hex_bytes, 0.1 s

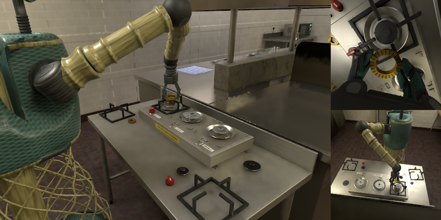R 25 469 1355, 0 100 1, 98 0 -19, 71. Base. Camera 1475, -1 38 92, 100 3 0

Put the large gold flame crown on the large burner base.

73E92B806800800800752800800800
